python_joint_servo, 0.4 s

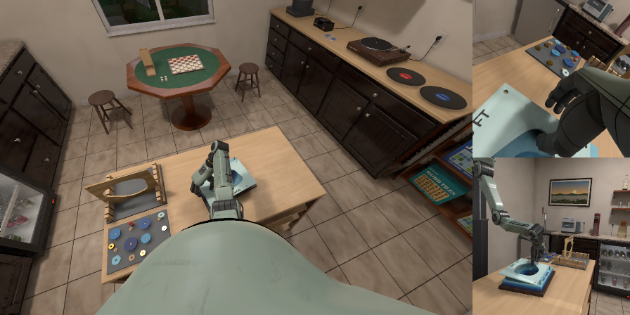R joints 1 28 59 34 -107 -107, 549 89 79, -13 -2 -99, -37 93 3, 49, tips 19 22 149, 31 90 150, 8 90 150, -13 49 80. Torso joints 783. Base. Camera 103 -11 954, 59 -9 -80, -15 -99 0
arm.servo_j([0.023, 0.488, 1.029, 0.596, -1.871, -1.859])
arm.gripper.move(0.049)
arm.move_thumb(0.019, 0.022, 0.149)
arm.move_index(0.031, 0.090, 0.150)
arm.move_middle(0.008, 0.090, 0.150)
arm.move_ring(-0.013, 0.049, 0.080)
torso.move(0.783)
base.move(0.000, 0.000, 0.000)

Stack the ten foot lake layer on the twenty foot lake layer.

arm.servo_j([0.024, 0.487, 1.018, 0.594, -1.860, -1.867])
arm.move_thumb(0.019, 0.023, 0.149)
